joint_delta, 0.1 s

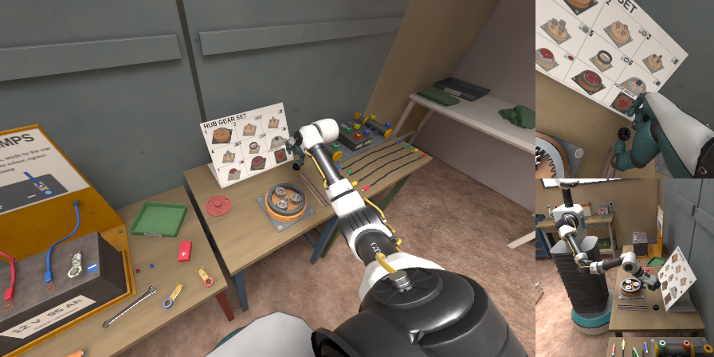R joints 32 38 81 37 -72 1, 571 -491 104, 2 2 -100, 99 -11 2, 30, tips 16 16 107, 16 77 107, 6 43 74, -10 40 66, -21 40 59. Torso joints 292. Base. Camera 100 -49 648, 57 -39 -72, -53 -85 4

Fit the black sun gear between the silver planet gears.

R543472432407511561501t500500500i500500499m500500500r500500500l500500500 B500500500
